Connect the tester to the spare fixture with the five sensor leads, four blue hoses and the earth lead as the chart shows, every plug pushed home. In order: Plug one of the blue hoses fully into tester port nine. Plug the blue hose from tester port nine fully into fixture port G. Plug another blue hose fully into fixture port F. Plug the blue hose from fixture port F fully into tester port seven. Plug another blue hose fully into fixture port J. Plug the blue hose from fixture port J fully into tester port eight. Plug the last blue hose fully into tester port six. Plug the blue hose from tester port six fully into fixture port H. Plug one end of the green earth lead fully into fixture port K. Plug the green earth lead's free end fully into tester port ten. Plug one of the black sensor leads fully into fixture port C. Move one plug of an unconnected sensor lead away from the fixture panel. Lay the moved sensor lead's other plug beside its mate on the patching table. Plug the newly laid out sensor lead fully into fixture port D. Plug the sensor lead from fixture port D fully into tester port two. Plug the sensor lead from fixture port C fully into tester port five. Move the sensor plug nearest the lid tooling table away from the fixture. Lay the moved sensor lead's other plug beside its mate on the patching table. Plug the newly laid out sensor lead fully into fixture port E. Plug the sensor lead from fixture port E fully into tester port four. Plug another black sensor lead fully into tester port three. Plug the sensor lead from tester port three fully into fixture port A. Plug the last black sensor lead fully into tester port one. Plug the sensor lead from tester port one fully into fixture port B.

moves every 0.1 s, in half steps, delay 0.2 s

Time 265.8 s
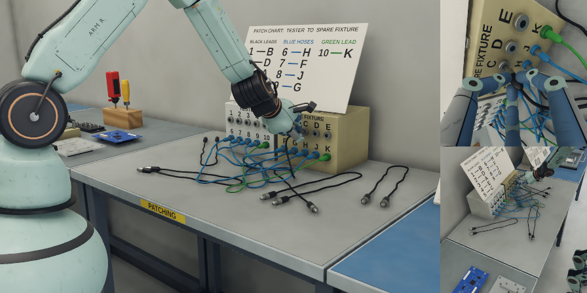C515 R548577556550558565449580468010t500488646i512505645m487505645e469471493

R503500503
R503500503
hold
hold
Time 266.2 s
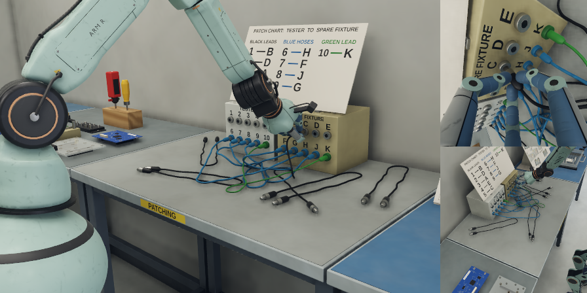C515 R548577557550558565449580468010t500488646i512505645m487505645e469472494

R506500507
R509498510
R508498507
R505500504
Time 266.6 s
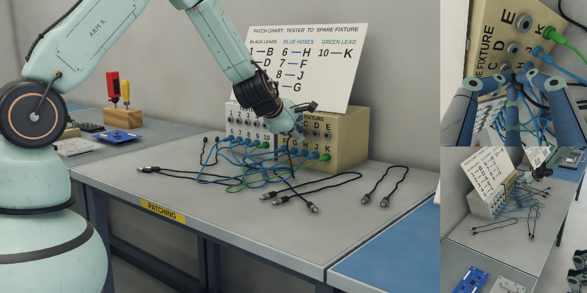C515 R549577558550558565449580468010t500488646i512505645m488505645e469472494

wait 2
R501502503i494499497m506499497
R500502500i499500500m500499500
R496502499t500498500i502501500m498501500
R493502495499502502500t500495500i503502500m497502500
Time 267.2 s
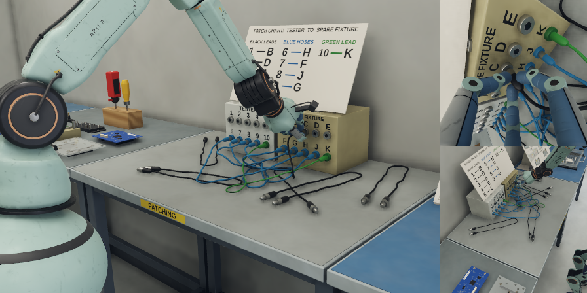C515 R549577558550558565449580468010t500488646i512506645m487505645e469472494

R490502492t500495500i503503500m497503500
R487502489497500501500i502502500
R491502490497500501500t500497500m499501500
Ri501501501m500501501
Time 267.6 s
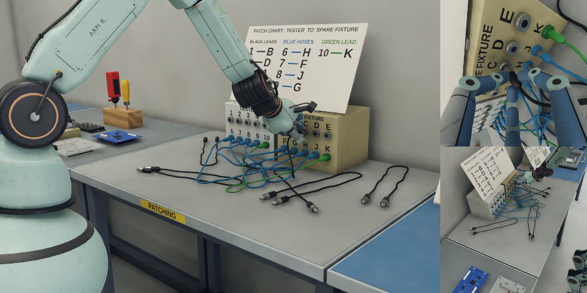C515 R548577557550558564448579468017t500484646i515507645m485507645e469471494

Rt500498501i501501501m500502501
Ri501502501m499502501
Rt500505500i490496500m510496500
Rt500506500i481490489m519490489
Ri481489489m519489489
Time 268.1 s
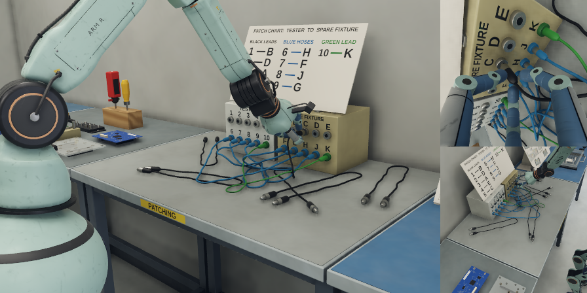C515 R547577556549559564448579467022t500480647i517509646m483509646e468470493

Ri482490487m518490487
Rt500504499i482492487m518491487
Rt500507498i481493487m519492487
Rt500509497
